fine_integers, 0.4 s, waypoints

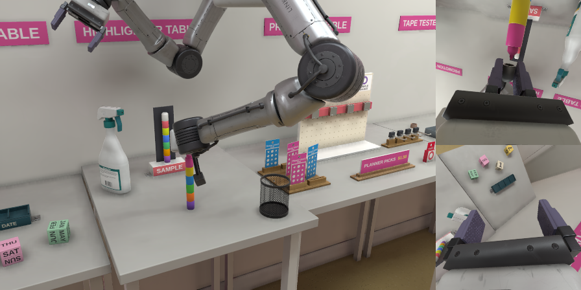R 465 95 472, 43 54 -73, 82 10 56, 94. L 155 167 197, 17 -89 -42, 98 19 0, 21. Base. Camera 15 1111 536, 6 -94 -34, -100 -6 0
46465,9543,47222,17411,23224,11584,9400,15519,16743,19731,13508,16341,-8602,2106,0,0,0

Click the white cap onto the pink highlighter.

46477,9603,47289,17412,23224,11585,9400,15268,17528,18331,13491,16334,-8616,0,-28,-25,1
